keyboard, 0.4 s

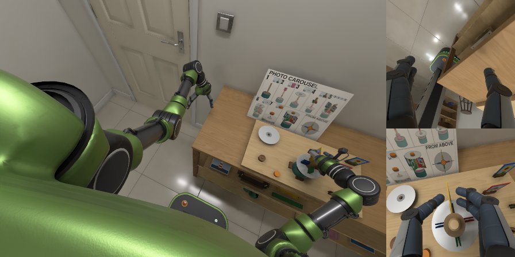R 583 701 257, 41 66 63, 84 -1 -54, 21, tips 0 -20 145, 12 18 147, -12 18 146. L 41 772 586, -12 95 -28, 98 15 10, 126, tips 0 75 145, 12 -74 147, -12 -74 147. Base. Camera 870, 0 87 49, 100 0 0

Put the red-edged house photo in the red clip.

R> r14 z3 middle 0 0 1
